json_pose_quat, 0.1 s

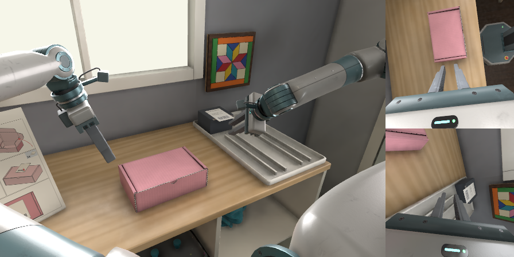R 666 -228 115, 74 0 -68, 61 -43 67, 26. L 621 221 163, 1 -32 -95, -100 -2 0, 28. Base. Camera 13 301 534, 78 -43 -46, -48 -88 1
{"right": {"position": [0.666, -0.228, 0.115], "rotation": [0.216, 0.775, 0.487, 0.340], "gripper": 0.026}, "left": {"position": [0.621, 0.221, 0.163], "rotation": [0.112, 0.705, -0.690, 0.117], "gripper": 0.028}, "base": [0.000, 0.000, 0.000]}

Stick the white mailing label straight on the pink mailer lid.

{"right": {"position": [0.684, -0.258, 0.115], "rotation": [0.268, 0.710, 0.561, 0.331]}}
